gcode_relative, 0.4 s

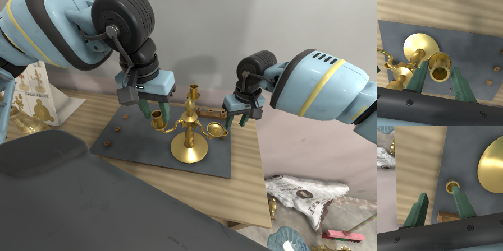R 541 28 111, -1 0 -100, -63 78 1, 45. L 372 224 226, 4 -4 -100, -17 99 -4, 43. Base. Head 26 50. Camera 170 34 497, 58 28 -76, 43 -90 0

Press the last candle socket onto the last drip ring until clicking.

T1 G91 G1 X-0.2 Y22.6 Z-20.2 A0.1 B-0.2 C0.0 S44.7
T2 G91 G1 X0.4 Y-0.4 Z0.0
